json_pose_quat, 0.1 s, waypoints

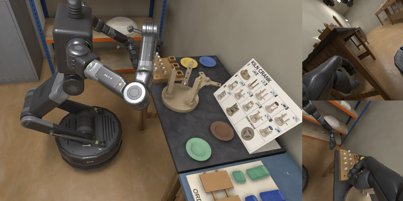R 396 -112 1031, 0 1 -100, 50 87 0, 0, tips 15 42 124, 24 51 125, 6 51 125, -10 41 60, -22 40 55. L 401 322 606, 12 -46 -88, -22 85 -47, 21, tips 15 -29 125, 23 -65 125, 6 -65 125, -10 -40 66, -21 -39 59. Base. Camera 145 -1012 1669, 22 65 -73, 97 -20 11
{"right": {"position": [0.396, -0.112, 1.031], "rotation": [0.002, -0.258, -0.966, -0.003], "gripper": 0.000, "thumb": [0.015, 0.042, 0.124], "index": [0.024, 0.051, 0.125], "middle": [0.006, 0.051, 0.125], "ring": [-0.010, 0.041, 0.060], "little": [-0.022, 0.040, 0.055]}, "left": {"position": [0.401, 0.322, 0.606], "rotation": [0.030, -0.123, 0.962, -0.240], "gripper": 0.021, "thumb": [0.015, -0.029, 0.125], "index": [0.023, -0.065, 0.125], "middle": [0.006, -0.065, 0.125], "ring": [-0.010, -0.040, 0.066], "little": [-0.021, -0.039, 0.059]}, "base": [0.000, 0.000, 0.000]}

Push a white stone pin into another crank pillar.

{"right": {"position": [0.392, -0.110, 1.033], "rotation": [0.001, -0.258, -0.966, -0.004], "thumb": [0.015, 0.045, 0.123], "index": [0.023, 0.049, 0.124], "middle": [0.006, 0.050, 0.124], "ring": [-0.010, 0.042, 0.060], "little": [-0.021, 0.040, 0.055]}, "left": {"position": [0.399, 0.322, 0.606], "rotation": [0.032, -0.127, 0.962, -0.239], "gripper": 0.022, "middle": [0.006, -0.065, 0.126], "ring": [-0.010, -0.039, 0.066]}, "base": [-0.134, 0.063, -0.002]}
